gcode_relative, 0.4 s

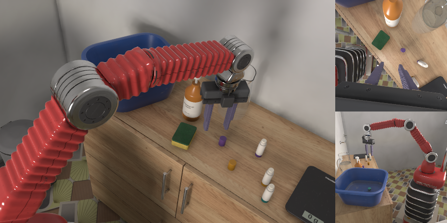R 311 -588 168, 1 0 -100, 0 -100 0, 54. Camera -373 -304 931, 70 -13 -71, -12 -99 6

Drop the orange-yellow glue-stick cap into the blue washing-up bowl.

G91 G1 X-43.9 Y-52.9 Z-41.7
